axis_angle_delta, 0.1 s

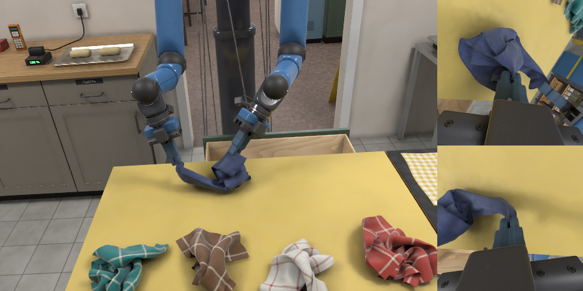R 537 -200 892, 18 27 -95, 3 -96 -27, 3. L 521 -25 900, 35 -58 -73, 36 -64 68, 5. Base. Camera 1493 -18 1547, -84 -4 -54, -1 100 -7

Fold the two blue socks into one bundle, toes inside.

right position: -0.1 1.1 2.9; rotation: 0.98 -0.17 0.07 7.6; gripper: 0.0
left position: 0.7 -0.6 2.9; rotation: 0.24 -0.15 -0.96 7.4; gripper: 0.6
base: 0.0 0.0 0.0
